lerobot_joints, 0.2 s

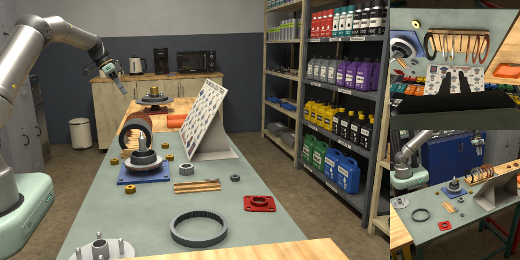R joints -76 44 -3 58 -28 77 74, 319 608 1066, 48 -9 -87, -7 99 -14, 18. Torso joints 498. Base. Camera 474 -727 1247, 10 96 -26, 99 -11 -3
{"j1.pos": -76.2, "j2.pos": 43.9, "j3.pos": -3.0, "j4.pos": 57.7, "j5.pos": -28.0, "j6.pos": 76.9, "j7.pos": 74.0, "grip.pos": 17, "t1.pos": 498.2, "forward.pos": 0.0, "left.pos": 0.0, "turn_left.pos": 0.0}

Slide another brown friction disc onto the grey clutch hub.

{"j1.pos": -75.0, "j2.pos": 46.6, "j3.pos": -2.0, "j4.pos": 55.4, "j5.pos": -24.9, "j6.pos": 72.7, "j7.pos": 78.3, "grip.pos": 17, "t1.pos": 498.1, "forward.pos": 0.0, "left.pos": 0.0, "turn_left.pos": 0.0}
